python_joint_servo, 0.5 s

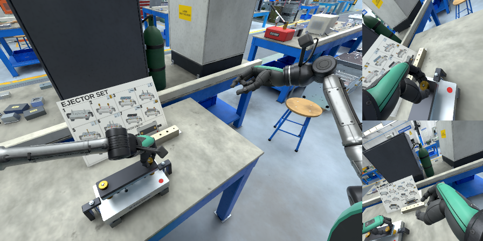R joints 21 44 14 93 88 -76 24, 517 -329 365, 6 84 -54, 100 -8 0, 16, tips 15 25 124, 15 68 125, 6 44 74, -10 40 66, -22 39 60. L joints 84 30 -108 103 44 -50 66, 471 -7 145, -1 0 -100, -89 45 1, 20, tips 16 -27 124, 24 -62 125, 6 -62 125, -10 -40 60, -21 -40 54. Torso joints 370. Base. Head -15 39. Camera 93 -22 638, 73 -20 -65, -26 -97 1
right.servo_j([0.366, 0.764, 0.236, 1.623, 1.532, -1.323, 0.421])
right.gripper.move(0.016)
right.move_thumb(0.015, 0.025, 0.124)
right.move_index(0.015, 0.068, 0.125)
right.move_middle(0.006, 0.044, 0.074)
right.move_ring(-0.010, 0.040, 0.066)
right.move_little(-0.022, 0.039, 0.060)
left.servo_j([1.474, 0.526, -1.880, 1.794, 0.763, -0.881, 1.160])
left.gripper.move(0.020)
left.move_thumb(0.016, -0.027, 0.124)
left.move_index(0.024, -0.062, 0.125)
left.move_middle(0.006, -0.062, 0.125)
left.move_ring(-0.010, -0.040, 0.060)
left.move_little(-0.021, -0.040, 0.054)
torso.move(0.370)
base.move(0.000, 0.000, 0.000)
head.move(-0.261, 0.682)

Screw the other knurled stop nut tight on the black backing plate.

right.servo_j([0.363, 0.763, 0.237, 1.623, 1.532, -1.322, 0.420])
right.gripper.move(0.015)
right.move_thumb(0.015, 0.026, 0.124)
right.move_index(0.015, 0.069, 0.125)
right.move_ring(-0.010, 0.040, 0.065)
right.move_little(-0.021, 0.039, 0.059)
left.servo_j([1.575, 0.537, -1.996, 1.649, 1.482, -0.494, 0.072])
left.gripper.move(0.005)
left.move_thumb(0.016, -0.044, 0.119)
left.move_index(0.023, -0.054, 0.122)
left.move_middle(0.005, -0.053, 0.122)
left.move_ring(-0.010, -0.042, 0.057)
left.move_little(-0.021, -0.042, 0.051)
head.move(-0.261, 0.680)
